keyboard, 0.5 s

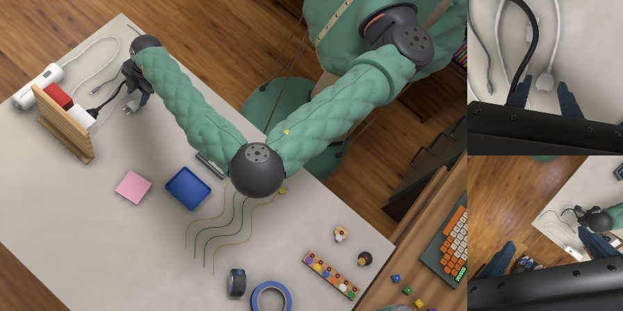R -16 939 954, 0 100 0, 24 0 -97, 110. L -71 1346 721, -13 98 -13, 73 0 -69, 45. Camera 1388, 15 92 37, 99 -16 0

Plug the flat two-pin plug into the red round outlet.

L> a1 f24 s4
